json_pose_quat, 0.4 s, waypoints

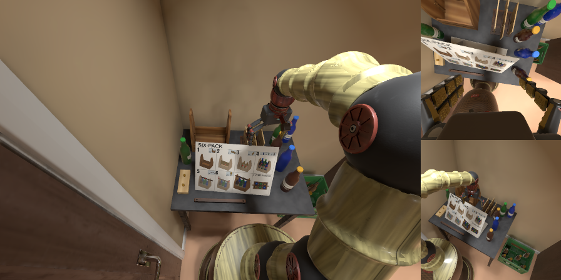R 465 -135 1159, 0 0 -100, -1 -100 0, 132. Base. Camera 48 178 1764, 60 -11 -79, -18 -98 0
{"arm": {"position": [0.465, -0.135, 1.159], "rotation": [0.001, 1.000, -0.003, 0.000], "gripper": 0.132}, "base": [0.000, 0.000, 0.000]}

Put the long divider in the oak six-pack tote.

{"arm": {"position": [0.531, -0.162, 1.107], "rotation": [0.000, 1.000, -0.028, -0.001], "gripper": 0.092}}
